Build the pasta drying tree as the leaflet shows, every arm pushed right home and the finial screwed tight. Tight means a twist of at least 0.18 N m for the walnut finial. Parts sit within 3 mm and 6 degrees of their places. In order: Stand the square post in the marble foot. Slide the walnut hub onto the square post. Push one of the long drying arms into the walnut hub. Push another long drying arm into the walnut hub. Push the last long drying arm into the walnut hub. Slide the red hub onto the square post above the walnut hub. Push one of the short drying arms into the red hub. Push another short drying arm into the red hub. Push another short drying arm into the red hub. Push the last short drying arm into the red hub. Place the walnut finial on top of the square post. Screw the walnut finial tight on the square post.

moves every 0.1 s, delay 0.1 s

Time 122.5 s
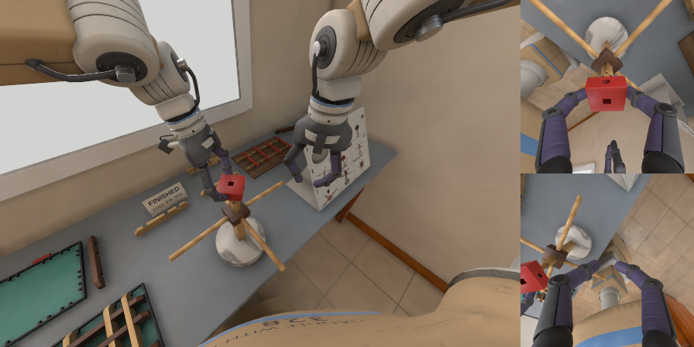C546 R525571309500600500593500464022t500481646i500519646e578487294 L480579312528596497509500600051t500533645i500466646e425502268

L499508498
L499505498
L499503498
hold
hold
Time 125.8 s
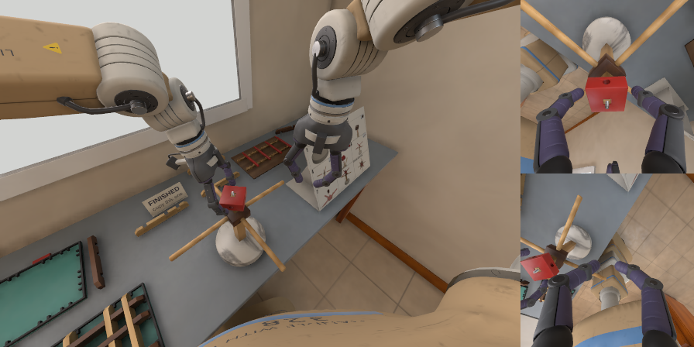C546 R525571309500600500593500464022t500481646i500519646e578487294 L480589312528596497509500600074t500546646i500455647e423508271

Lt500499500
L499497499
L499493499
L500487499
L500478498
L500473498
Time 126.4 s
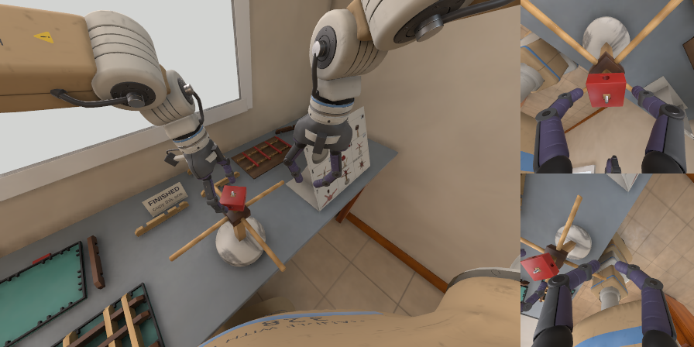C546 R525571309500600500593500464022t500481646i500519646e578487294 L480585313528596497509500600074t500546646i500455647e424507271

L499476498
L499483498
L499490499
hold
hold
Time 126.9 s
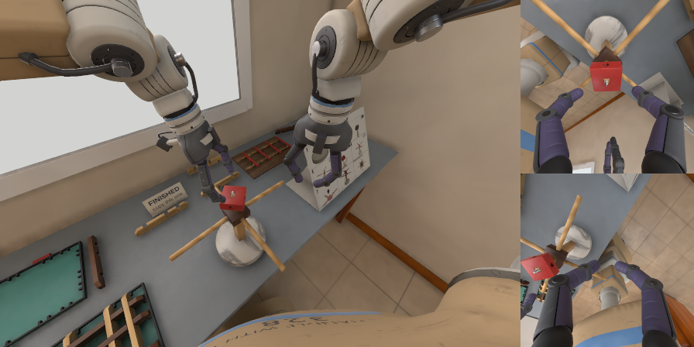C546 R525571309500600500593500464022t500481646i500519646e578487294 L480577313528596497509500600074t500546646i500455647e425502268

hold
hold
L500499498
hold
L500499498
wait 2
L499499498
B500497500
B501488500
B502475500
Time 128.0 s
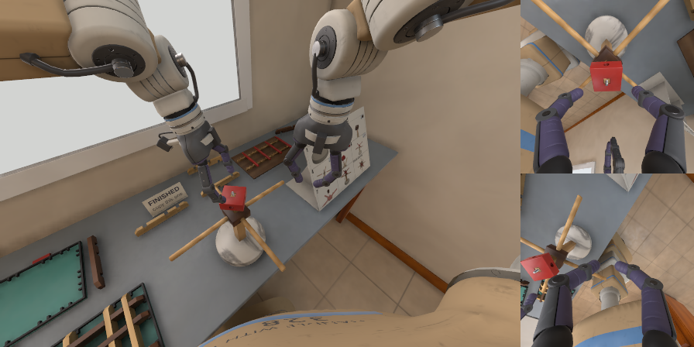C546 R525571309500600500593500464022t500481646i500519646e578487294 L480577313529596497509500600074t500546646i500455647e426502268

B502463500
B503454501
B504446501
B504439500
B504436500
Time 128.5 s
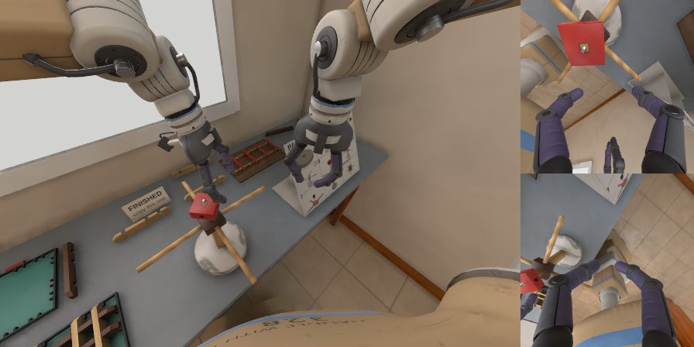C546 R526571309500600500593500464022t500481646i500519646e579487294 L480577313529596497509500600074t500546646i500455647e426502268

R501499499 B505435501
B505437501
B504441500
B503447500
B503455500
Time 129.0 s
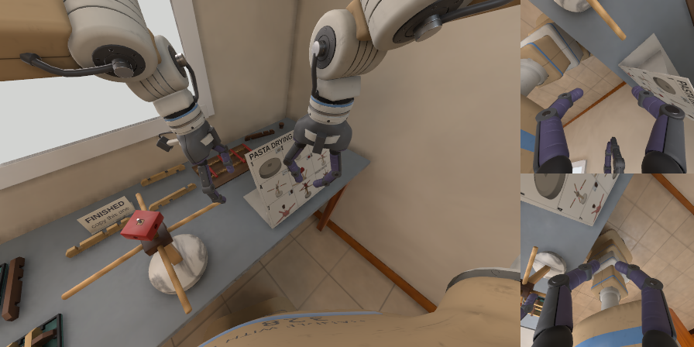C546 R525572309500600500593500464022t500481646i500519646e577487294 L480577312528596497509501600074t500546646i500455647e424502267

B502466500
B501479500
B501489500
B505493500
B511487501
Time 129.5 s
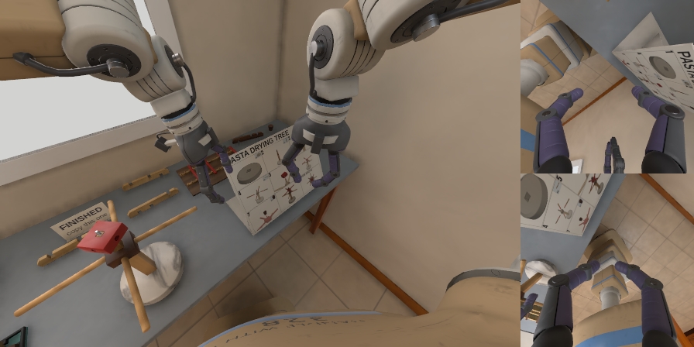C546 R524571309500600500593500464022t500481646i500519646e576487294 L479577312528596497509500600074t500546646i500455647e423502267

B519477501
B526467501
B532460500
B536455500
B540450501
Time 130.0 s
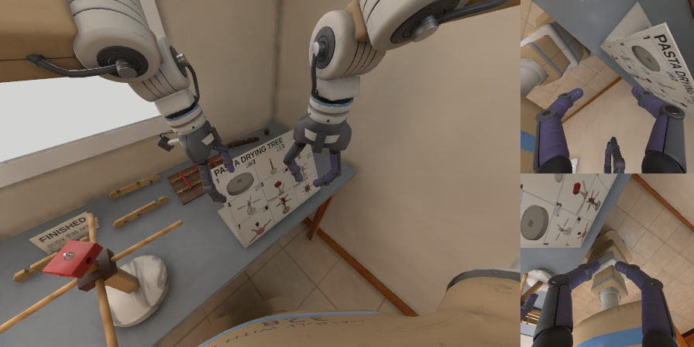C546 R525572310500600500593500464022t500481646i500519646e578487295 L480577313528596497509501600074t500546646i500455647e426502268

B541450501
B541450501
B537454500
B533458500
B527466501
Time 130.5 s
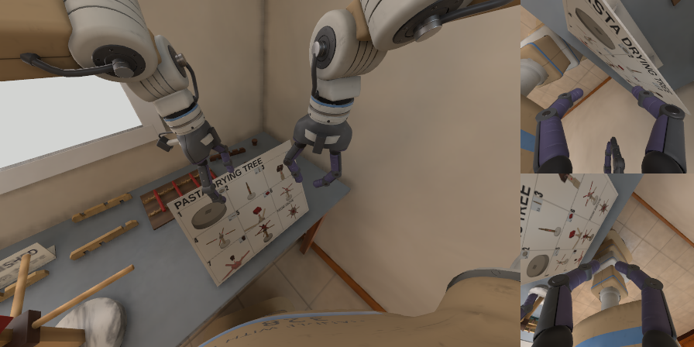C546 R525572309500600500593500464022t500481646i500519646e578487294 L480577312528596497509501600074t500546646i500455647e425502267

B520475501
B513484500
hold
hold
hold
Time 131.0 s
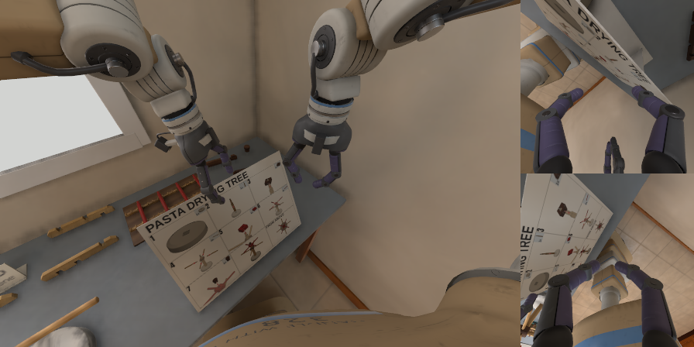C546 R525571308500600500593500464022t500481646i500519646e577487293 L479577312528596497509500600074t500546646i500455647e423501266

hold
hold
L492499502499494501500t500491500i500508500
L480498503499487503500t500488500i500512500
L464498506498476505500t500488500i500512500
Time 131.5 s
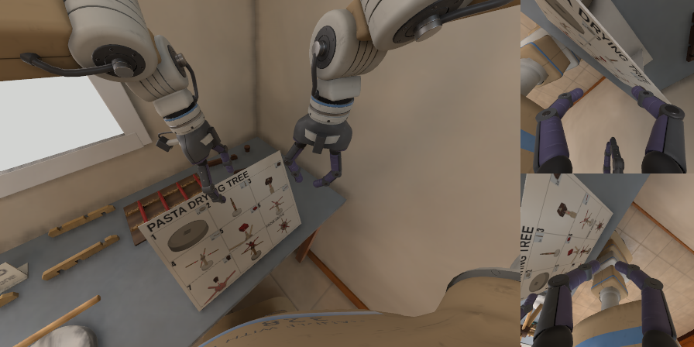C546 R525571309500600500593500464022t500481646i500519646e578487294 L479577313528596497506501600071t500544646i500456647e424502268

L453498510497467507500t500488500i500512500
L446499512497461508500t500489500i500512500
L444501513498459508500t500489500i500512500
L446508512500461507500t500499500i500502500
L449516511501463506500t500491498i500514496
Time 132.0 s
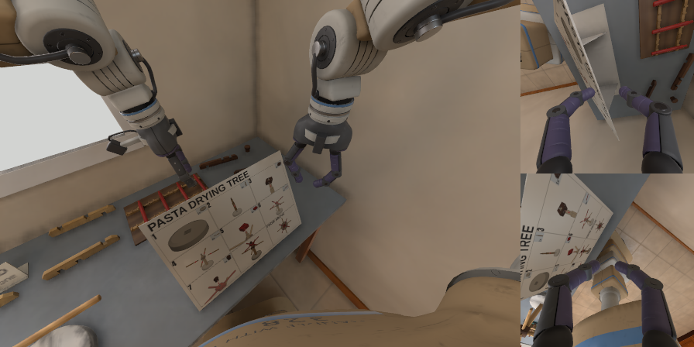C546 R525571309500600500593500464022t500481646i500519646e578487294 L454577320516599506449503586033t500524646i500475647e416502266

L453528510502465505500t500496500i500505500
L457538509503469504500t500490497i500514495
L459542509504471503500t500480491i500528486
L460542509505471503500t500495499i500507498
L460544509505470502500t500508504i500489506e486528505
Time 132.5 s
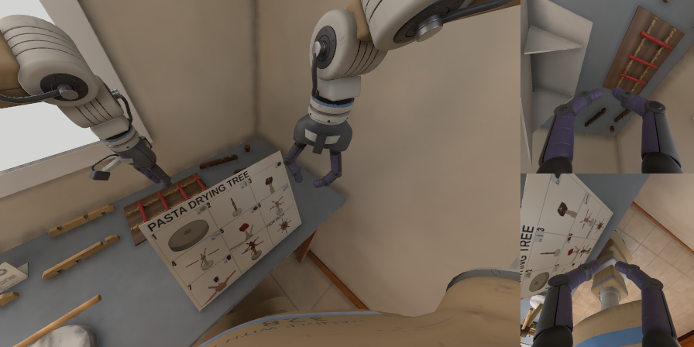C546 R525571309500600500593500464022t500481646i500519646e578487294 L430593326501599515408495540002t500511642i500493641e404512268

L460544509506470502500i500486507
L460545509507470501500
L461543509508472501500
L460543509508472501500
L460543510509472500500
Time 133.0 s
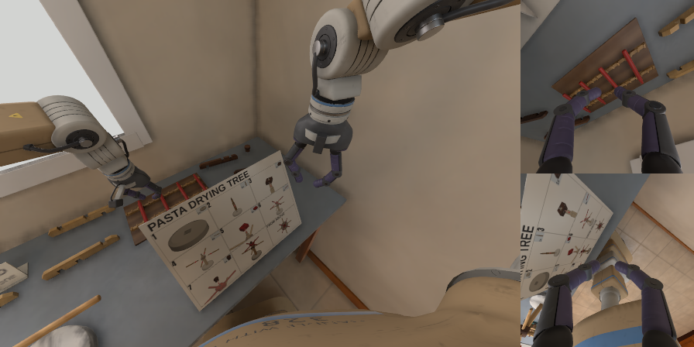C546 R525571309500600500593500464022t500481646i500519646e578487294 L408617332489597522401492486019t500519646i500483647e397528270

L462543510510472500500
L464540509510474500500
L473530506508481500500
L483518504506488500500
L493508502504494500500
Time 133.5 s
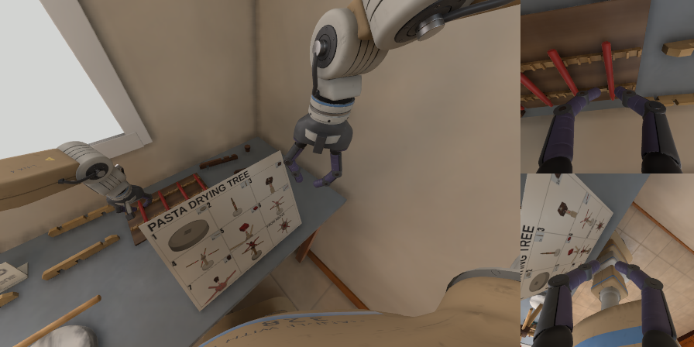C546 R525571309500600500593500464022t500481646i500519646e579487294 L388638337478594527419498442020t500519646i500483647e396546270

hold
hold
hold
L500498499
hold
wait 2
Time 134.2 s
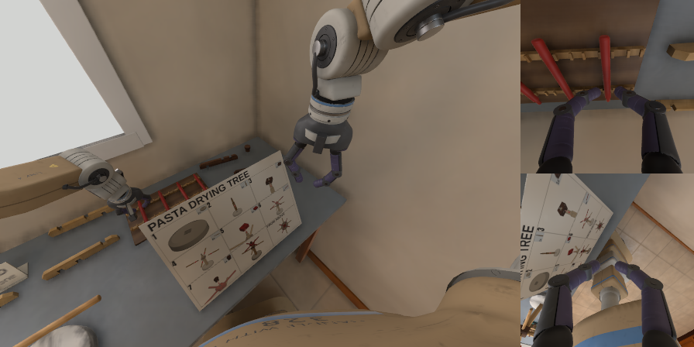C546 R525571309500600500593500464022t500481646i500519646e578487294 L386641338476593529422500438020t500519646i500483647e396549270

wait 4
L502498499
hold
L502498499
L501498499
hold
hold
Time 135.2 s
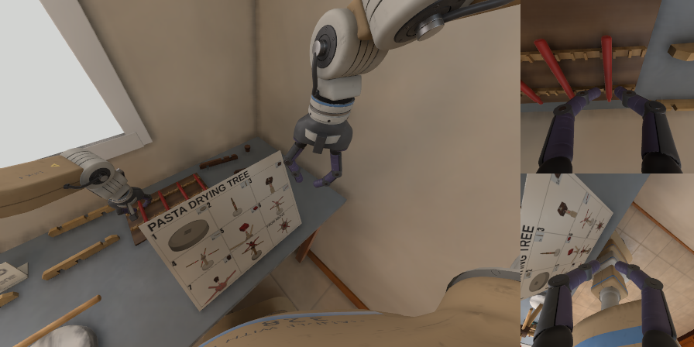C546 R525571309500600500593500464022t500481646i500519646e578487294 L387641338476593529422500438020t500519646i500483647e396549270

L500501498
L500504497500499500500
L500509497
L500513498
L500513498
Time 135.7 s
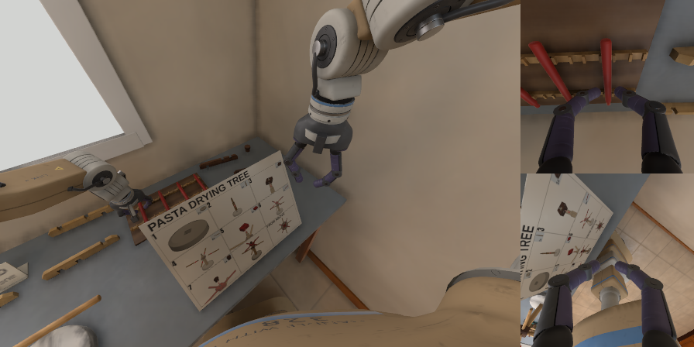C546 R525571309500600500593500464022t500481646i500519646e578487294 L386644338476593529422500437020t500519646i500483647e397550270

L501508498
L501504498
hold
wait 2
Rt500502500i500498500 Lt500495500i500505500
Rt500507498i500489497
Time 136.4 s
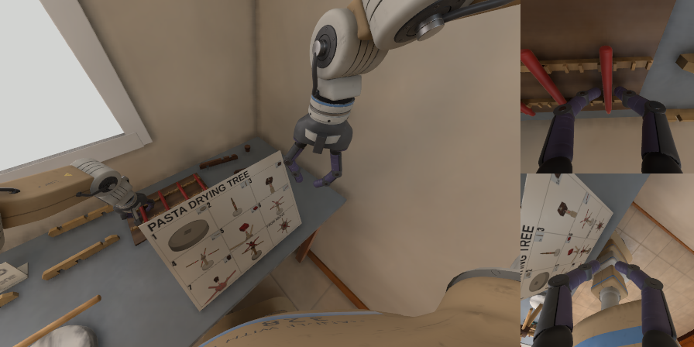C546 R525571309500600500593500464022t500481646i500519646e578487294 L386648338476593529422500437020t500519646i500483647e398554271

Rt500503499i500496499 Lt500495500i500505500
Rt500498501i500502501 Lt500495500i500505500
Ri500505502 Lt500499500i500505500
Lt500496498i500506497
Lt500489495i500516492
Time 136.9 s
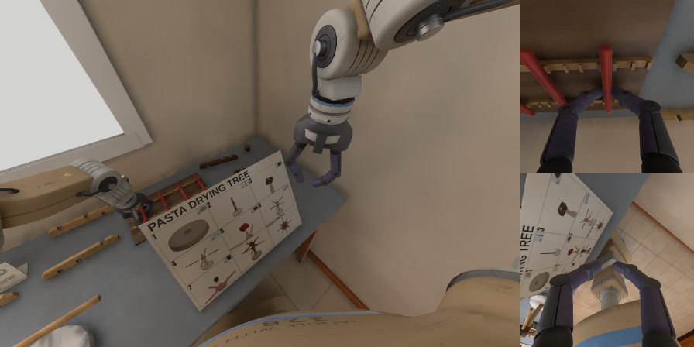C546 R525571309500600500593500464018t500482646i500517646e578487294 L386648338476593529422500437010t500514647i500487647e398554271

Lt500482491i500525486
R502499501501503500500 L501494498t500481490i500527485
R505499505501509500500 L501485498t500481491
R511498512503519501500 L502473496e493479498
R517499521504530501500 L506460491499500499500
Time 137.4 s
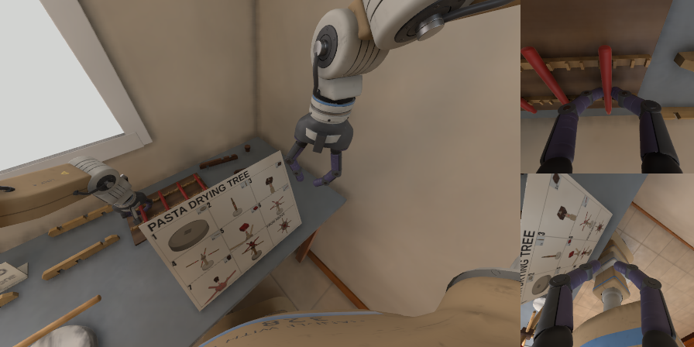C546 R526571311500600501591500458020t500482646i500518647e579487294 L387645338476593529422500437006t500512645i500489646e397552270

R522499528506539501500 L511450484497500498500
R524499531506543502500 L518447476496500497500
R525499532507544504500e512506502 L523449470495500496500
R524499532507544504500 L524451468495500496500
R524498532507544505500 L525450467494500495500e496463489
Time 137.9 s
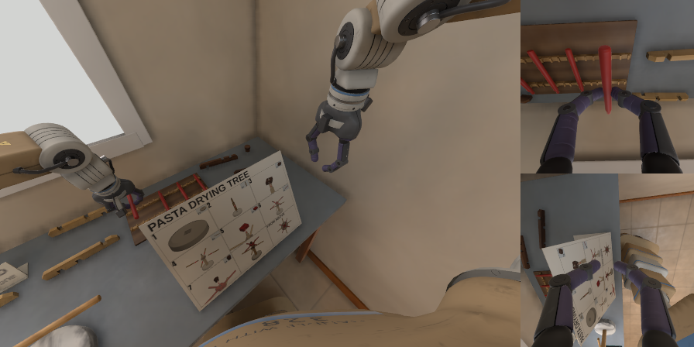C546 R537571325500600509544509411020t500482646i500518647e586490295 L394622329480594526422500437006t500512645i500489646e388534265

R524499532507544506500 L525451467494500495500e504455490
R525499533507544507500 L526450467494499496500e509449487
R524498532507543508500 L525451466493499496500e512450484
R524498531508543509500 L525452466493500495500e512456482
R523499531508543510500 L525451467494500495500e512460480
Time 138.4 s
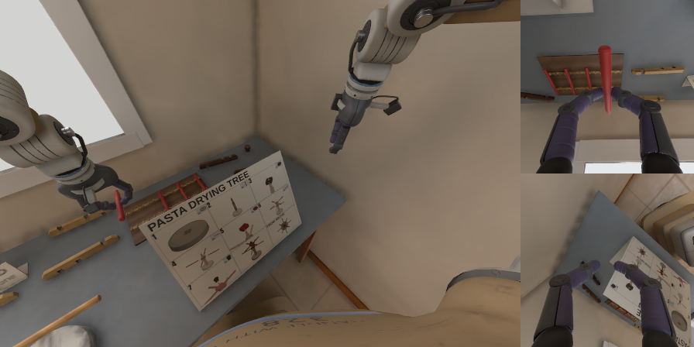C546 R550571344500598520464519409020t500482646i500518647e593495297 L407596311486598518422501437006t500512645i500489646e388510256

R523499532507543511500 L526452466494500495500e512464479
R523498533507542511500 L527457465493500495500e513468478
R523499532507542512500 L529467462493500495500e510476481
R523498531508541513500 L531479459492500494500e504486486
R520498527507535512500 L529489462493500494500
